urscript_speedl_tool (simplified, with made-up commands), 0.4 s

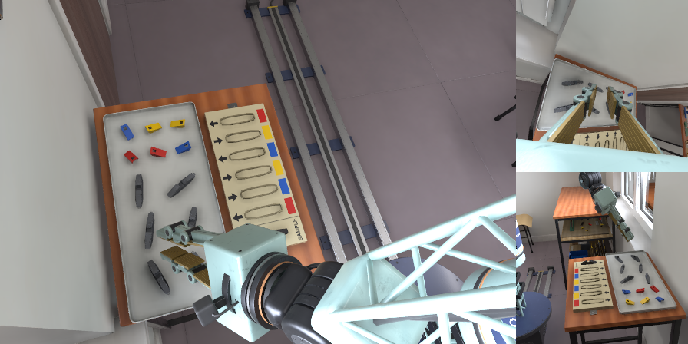R -63 655 148, -58 72 37, -20 -57 80, 28. Base. Camera 805, 12 91 40, 99 -13 0

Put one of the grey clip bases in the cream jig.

speedl(in_tool([0.006, -0.119, 0.096, -0.47, -0.08, 1.78]), a=5)
rq_move(214)
set_base([0.000, 0.000, 0.000])
